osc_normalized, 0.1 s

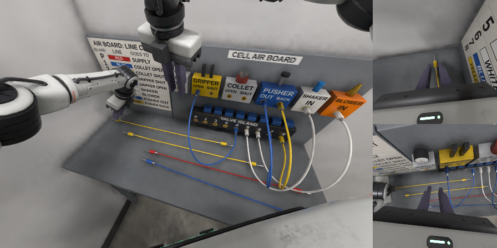R 493 -70 267, 25 -11 -96, -69 -71 -10, 24. L 678 207 49, 26 46 -85, 87 -50 0, 24. Base. Head -13 47. Camera 147 -18 484, 66 -16 -73, -23 -97 0

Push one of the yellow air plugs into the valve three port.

[0.000, 0.000, 0.000, 0.000, 0.000, 0.000, 0.62, 0.005, 0.008, -0.005, 0.000, 0.000, 0.000, 0.62, 0.000, 0.000, 0.000, 0.000, 0.000]
